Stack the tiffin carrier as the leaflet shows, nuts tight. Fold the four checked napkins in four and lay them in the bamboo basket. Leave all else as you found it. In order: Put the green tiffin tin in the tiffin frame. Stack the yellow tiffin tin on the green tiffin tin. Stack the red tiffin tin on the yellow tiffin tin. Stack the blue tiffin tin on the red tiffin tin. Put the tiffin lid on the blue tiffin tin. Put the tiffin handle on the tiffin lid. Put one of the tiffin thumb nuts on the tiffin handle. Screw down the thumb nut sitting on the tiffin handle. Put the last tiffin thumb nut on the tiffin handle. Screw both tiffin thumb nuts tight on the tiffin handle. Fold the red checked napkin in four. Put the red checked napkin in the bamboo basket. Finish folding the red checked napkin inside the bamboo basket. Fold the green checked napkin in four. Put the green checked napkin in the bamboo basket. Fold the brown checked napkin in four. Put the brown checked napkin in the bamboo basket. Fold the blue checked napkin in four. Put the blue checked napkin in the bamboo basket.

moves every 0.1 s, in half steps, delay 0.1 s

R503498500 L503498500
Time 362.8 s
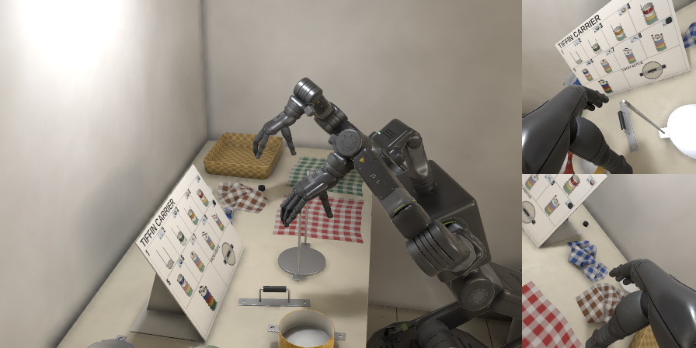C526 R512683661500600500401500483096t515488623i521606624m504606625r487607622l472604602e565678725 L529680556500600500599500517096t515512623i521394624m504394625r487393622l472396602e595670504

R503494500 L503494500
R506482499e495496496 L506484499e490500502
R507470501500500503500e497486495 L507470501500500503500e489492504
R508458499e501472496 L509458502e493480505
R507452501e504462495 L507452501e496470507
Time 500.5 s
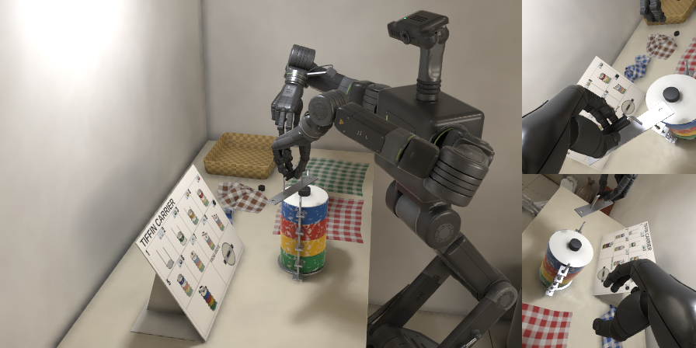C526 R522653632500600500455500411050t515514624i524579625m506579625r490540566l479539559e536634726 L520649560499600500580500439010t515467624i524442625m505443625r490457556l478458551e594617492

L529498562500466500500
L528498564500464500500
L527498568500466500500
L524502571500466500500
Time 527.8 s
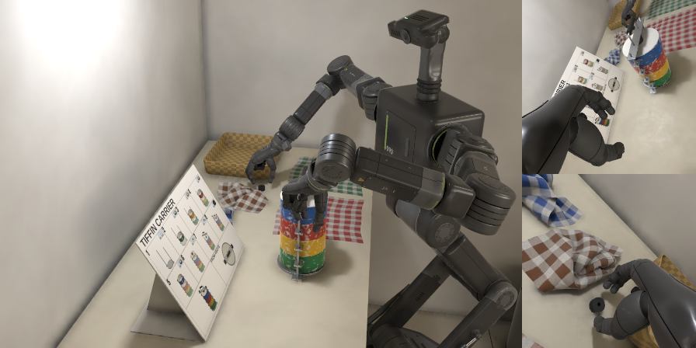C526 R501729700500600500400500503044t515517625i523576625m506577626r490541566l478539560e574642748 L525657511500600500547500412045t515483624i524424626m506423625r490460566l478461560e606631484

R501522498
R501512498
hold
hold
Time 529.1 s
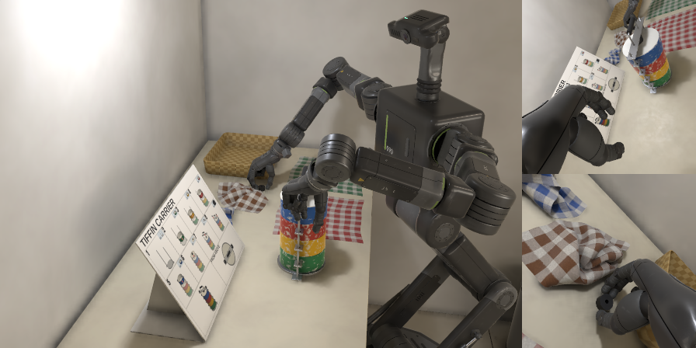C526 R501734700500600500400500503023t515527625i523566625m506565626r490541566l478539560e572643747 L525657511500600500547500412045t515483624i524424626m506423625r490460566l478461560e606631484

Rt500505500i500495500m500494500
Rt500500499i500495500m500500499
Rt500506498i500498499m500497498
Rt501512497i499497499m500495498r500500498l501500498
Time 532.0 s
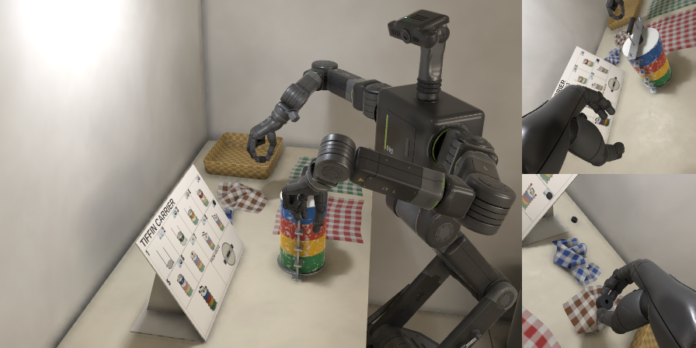C526 R502686662499600500401499487017t515530624i524563625m506562625r490543556l478542551e554642740 L525657511500600500547500412045t515483624i524424626m506423625r490460566l478461560e606631484

R514448429498490499500
R515446427498488499500
R517446426500486500500
R519446423501486498500e432470441
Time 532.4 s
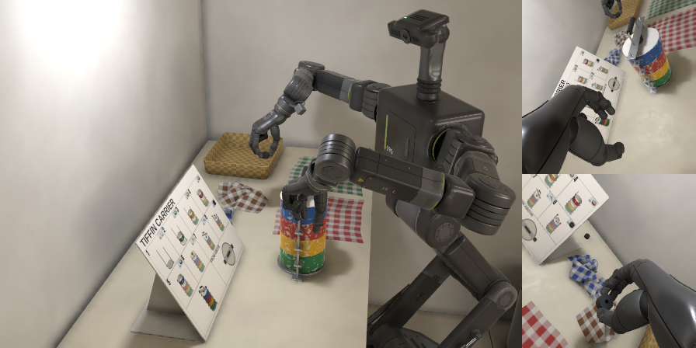C526 R504676648499600500402499479017t515530624i524563625m506562625r490543556l478542551e541640731 L525657511500600500547500412045t515483624i524424626m506423625r490460566l478461560e606631484

R522446420500486500500
R523448421500486500500
R525454422500486500500
R526460423500486500500
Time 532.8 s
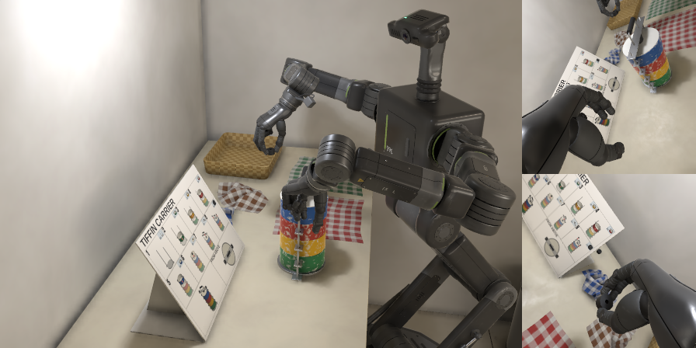C526 R508666632499600500405499470017t515530624i524563625m506562625r490543556l478542551e529633718 L525657511500600500547500412045t515483624i524424626m506423625r490460566l478461560e606631484

R528468428498486499500
R529476433498486499500e467474439
R532486438500484500500
R543496445499478502500
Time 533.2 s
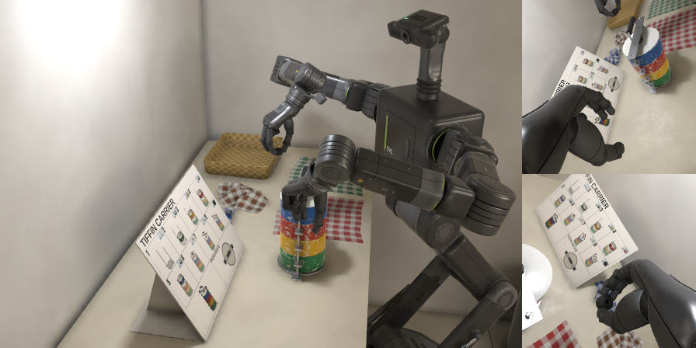C526 R514662618500600500408500460017t515530624i524563625m506562625r490543556l478542551e522628705 L525657511500600500547500412045t515483624i524424626m506423625r490460566l478461560e606632484

R556502450499474502500
R573510459498472499500
R582514463500472500500
R573514474500476500500
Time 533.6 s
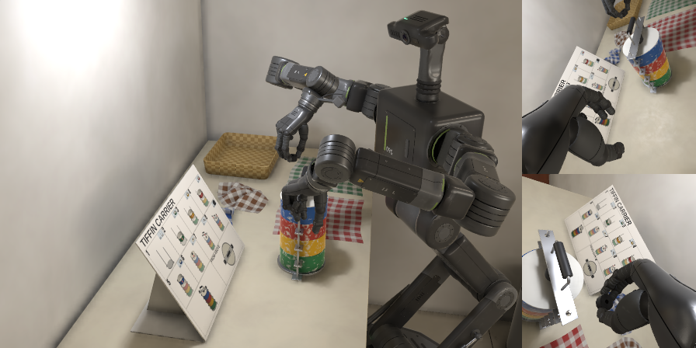C526 R527664609499600500417500444017t515530624i524563625m506562625r490543556l478542551e518627696 L525657511500600500547500412045t515483624i524424626m506423625r490460566l478461560e606631484

R552512483500484500500
R529506493498492499500
R513502500498496499500t500514496
hold
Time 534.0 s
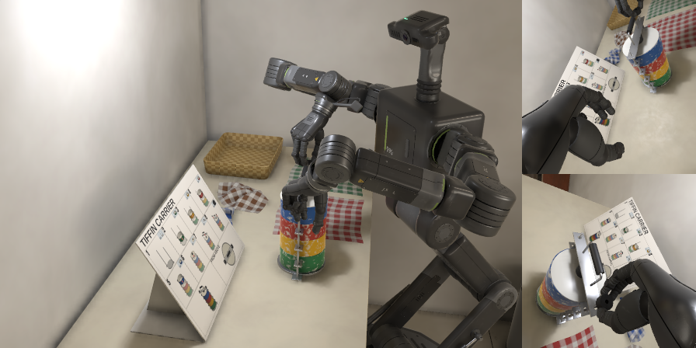C526 R534665606499600500421499438017t515530624i524563625m506562625r490543556l478542551e516627692 L525657511500600500547500412045t515483624i524424626m506423625r490460566l478461560e606631484

hold
R500498503
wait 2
R502498504
hold
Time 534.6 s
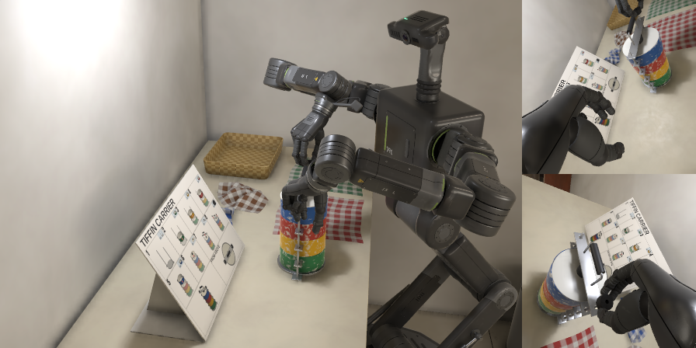C526 R534665607500600500422500438017t514530624i524563625m506562625r490543556l478542551e516627692 L525657511500600500547500412045t515483624i524424626m506423625r490460566l478461560e606631484

hold
R502498504
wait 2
R500500503
R500502503
R500504503
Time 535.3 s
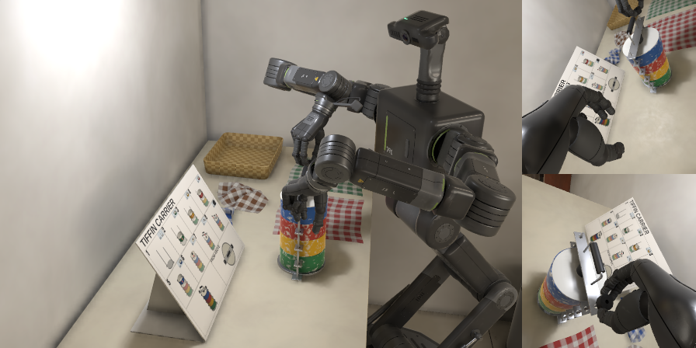C526 R534666607500600500422499438017t514530624i524563625m506562625r490543556l478542551e517628693 L525657511500600500547500412045t515483624i524424626m506423625r490460566l478461560e606631484

R500506503
R500506503
R500506503
R502506501
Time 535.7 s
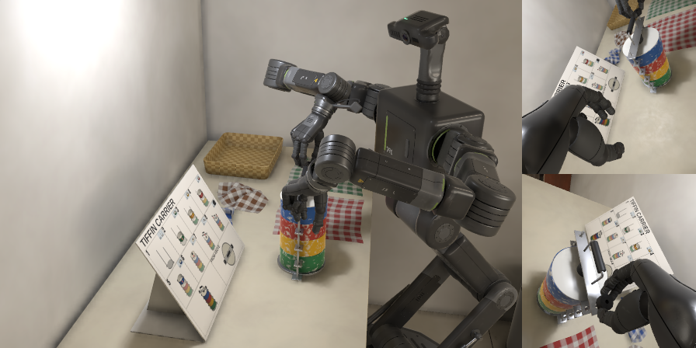C526 R533667607500600500422499438017t514530624i524563625m506562625r490543556l478542551e516628693 L525657511500600500547500412045t515483624i524424626m506423625r490460566l478461560e606631484

R502506501
R502504501
R500502503
hold
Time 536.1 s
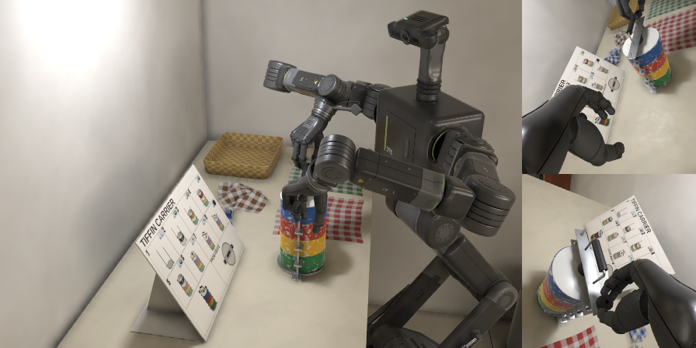C526 R533668607500600500422499438017t514530624i524563625m506562625r490543556l478542551e516629693 L525657511500600500547500412045t515483624i524424626m506423625r490460566l478461560e606631484

R502500504
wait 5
R502500501
R502502501t502514496i498492498
hold
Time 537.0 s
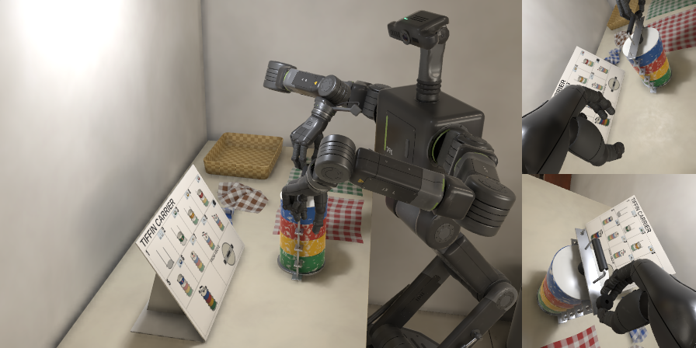C526 R533669607500600500422499438017t514530624i524563625m506562625r490543556l478542551e516630693 L525657511500600500547500412045t515483624i524424626m506423625r490460566l478461560e606631484

R502502504
hold
hold
hold
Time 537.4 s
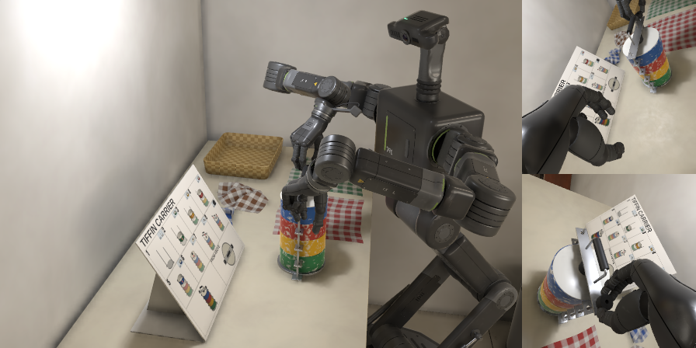C526 R533669607500600500422499438017t515530624i523563625m506562625r490543556l478542551e516630693 L525657511500600500547500412045t515483624i524424626m506423625r490460566l478461560e606631484

hold
hold
hold
R502500504
hold
hold
R502498504
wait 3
R502500504
Rt500514496i499492497m500493498
R502502504
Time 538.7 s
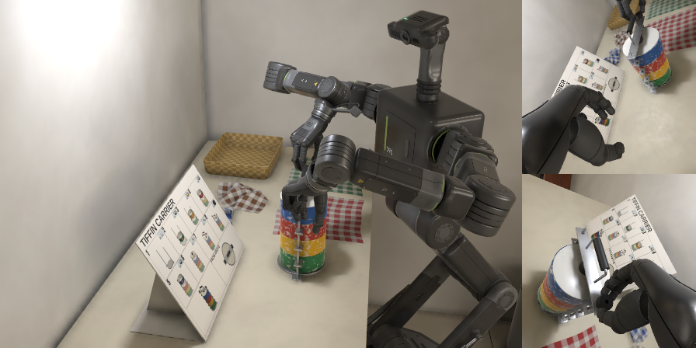C526 R533670607500600500422499438017t515530624i523563625m506562625r490543556l478542551e516630693 L525657510500600500547500412045t515483624i524424626m506423625r490460566l478461560e606631484

hold
hold
hold
R502500504500510500500e499488492
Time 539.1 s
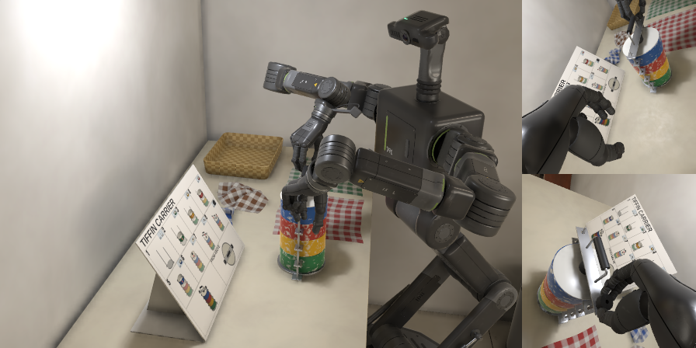C526 R533670607500600499422499438017t515530624i523563625m506562626r490543556l478542551e516630693 L525657511500600500547500412045t515483624i524424626m506423625r490460566l478461560e606631484

R502500504500518500500
R502498504500530500500
R502498504500536500500
R502498504502540501500e495470452
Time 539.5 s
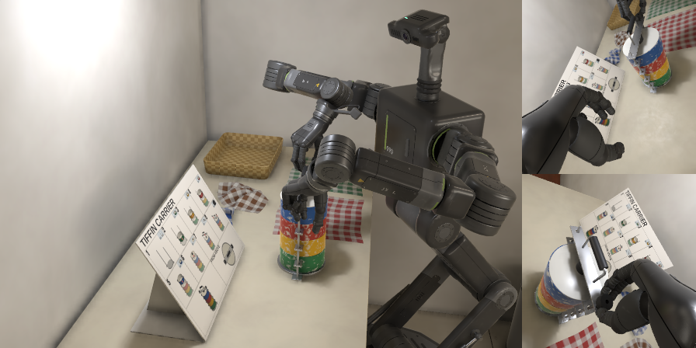C526 R533670607500600499413500450017t515530624i523563625m506562626r490543556l478542551e515627687 L525657511500600500547500412045t515483624i524423626m506423625r490460566l478461560e606631484

R503498503502540501500e503446456
R503498503500542500500e511432458
R502498504500542500500e518424463
R502498504500542500500e522426461
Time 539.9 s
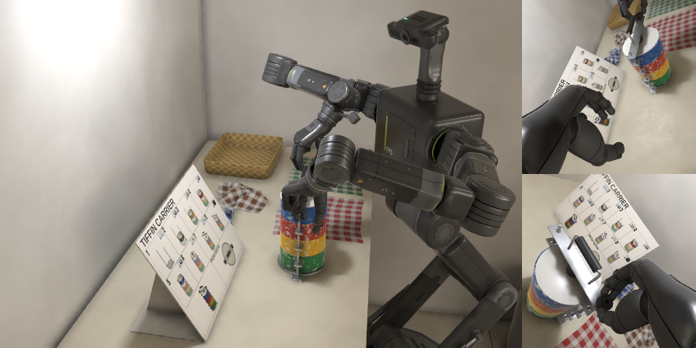C526 R534670607500600500403500476017t515530624i523563625m506562626r490543556l478542551e517615679 L525657511500600500547500412045t515483624i524424626m506423625r490460566l478461560e606631484

R502498504500542500500e524430461
R503498503500542500500e524436461
R503498503500540500500e526444459
R503498503500540500500e526450459
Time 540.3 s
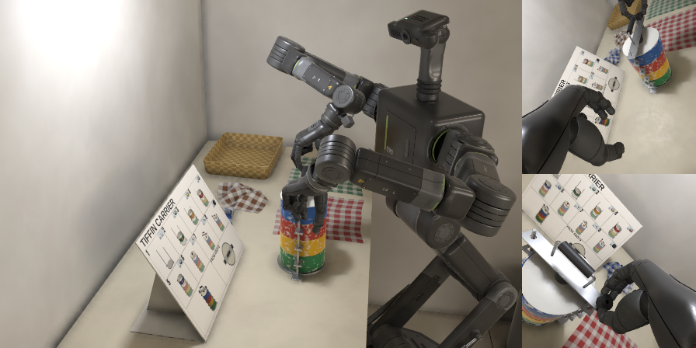C526 R534670607499600500400499504017t515530624i523563625m506562626r490543556l478542551e522603672 L525657511500600500547500412045t515483624i524424626m506423625r490460566l478461560e606631484

R502498504500542500500e530452460
R502498504500542500500
R500498503500542500500e525466463
R500498503500542500500e528464463
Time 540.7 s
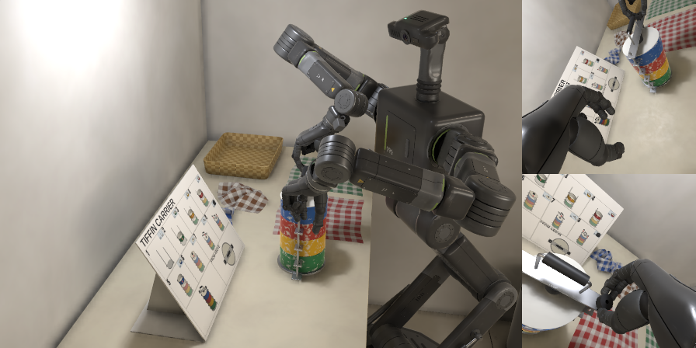C526 R534670607499600500405499531017t515530624i523563625m506562626r490543556l478542551e526595665 L525657510500600500547500412045t515483624i524424626m506423625r490460566l478461560e606631484

R502498501500540500500
R503498503500540500500
R502498504500542500500
R500498503500540500500
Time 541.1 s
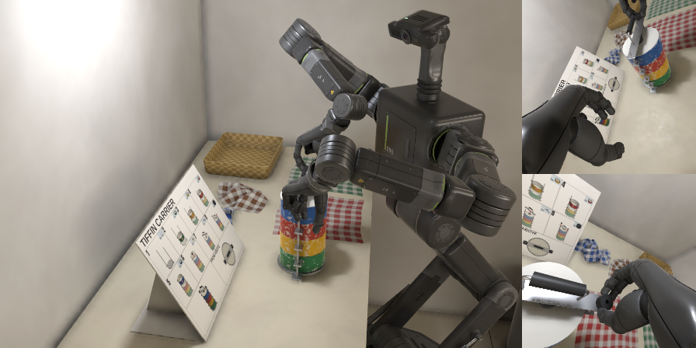C526 R534670607499600500418499557017t515530624i523563625m506562626r490543556l478542551e529592659 L525657511500600500547500412045t515483624i524424626m506423625r490460566l478461560e606631484

R502498501501540498500e519484474
R502498501500540500500e528474472
R503498503500542500500
R503498503500540500500e515486479
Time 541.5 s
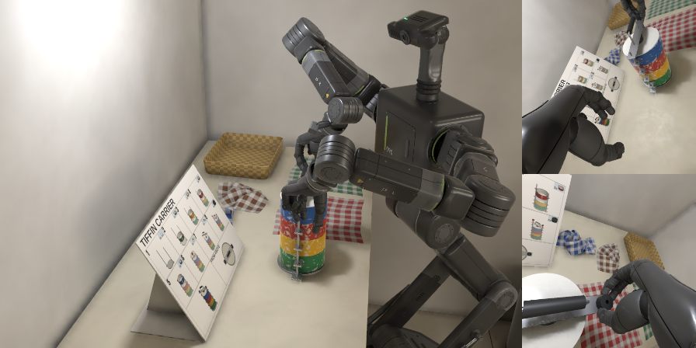C526 R534670607499600500437499577017t515530624i523563625m506562626r490543556l478542551e533589654 L525657511500600500547500412045t515483624i524424626m506423625r490460566l478461560e606631484

R500500503500540500500e523480478
R500498503500532500500
R502498501500524500500
hold
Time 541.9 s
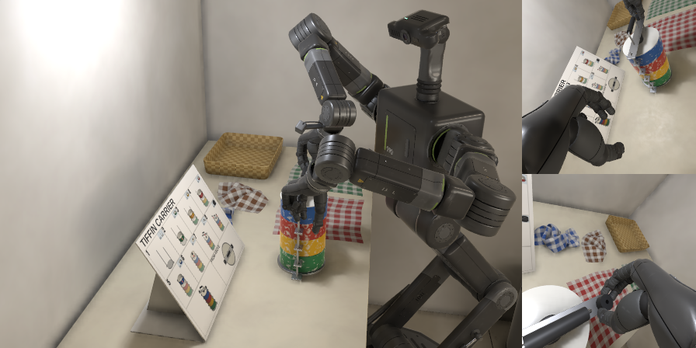C526 R534670607500600501457499590017t515530624i523563625m506562626r490543556l478542551e536587651 L525657511500600500547500412045t515483624i524424626m506423625r490460566l478461560e606631484

hold
hold
R502498504
hold
Rm500492496
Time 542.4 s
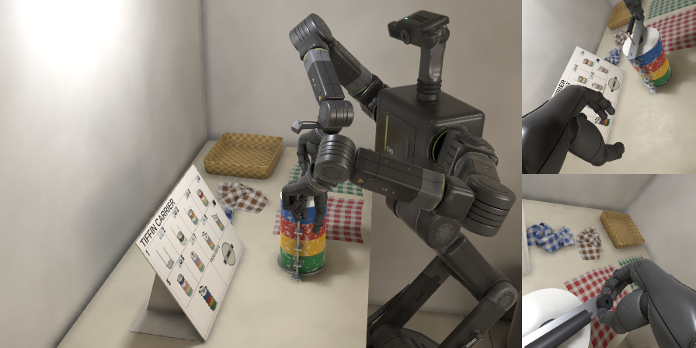C526 R534670607500600501460499592017t515530624i523563625m506562626r490543556l478542551e536587651 L525657511500600500547500412045t515483624i524424626m506423625r490460566l478461560e606631484

R500496503
hold
R500494503
hold
